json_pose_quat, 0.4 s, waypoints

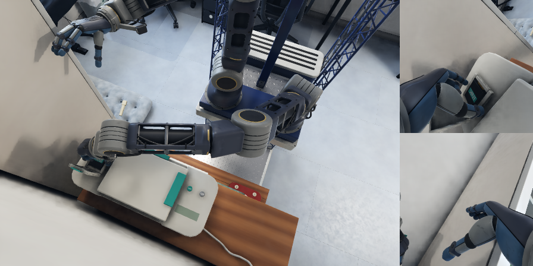R 507 -448 370, 85 0 -53, 50 -34 80, 81, tips 13 -11 103, 18 89 104, 3 90 105, -11 90 102. L 684 -380 147, 24 0 -97, -1 100 0, 37, tips 12 -6 105, 12 -74 106, 5 -37 57, -9 -35 50. Camera 773 -25 838, -38 -14 -91, -39 92 2
{"right": {"position": [0.507, -0.448, 0.370], "rotation": [0.278, 0.716, 0.503, 0.397], "gripper": 0.081, "thumb": [0.013, -0.011, 0.103], "index": [0.018, 0.089, 0.104], "middle": [0.003, 0.090, 0.105], "ring": [-0.011, 0.090, 0.102]}, "left": {"position": [0.684, -0.380, 0.147], "rotation": [0.120, -0.004, 0.993, 0.000], "gripper": 0.037, "thumb": [0.012, -0.006, 0.105], "index": [0.012, -0.074, 0.106], "middle": [0.005, -0.037, 0.057], "ring": [-0.009, -0.035, 0.050]}}

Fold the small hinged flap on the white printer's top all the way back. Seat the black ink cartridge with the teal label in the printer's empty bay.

{"right": {"thumb": [0.013, -0.010, 0.103]}, "left": {"position": [0.673, -0.380, 0.173], "gripper": 0.035, "thumb": [0.013, -0.007, 0.105], "index": [0.012, -0.072, 0.106], "middle": [0.005, -0.037, 0.062], "ring": [-0.009, -0.034, 0.055]}}
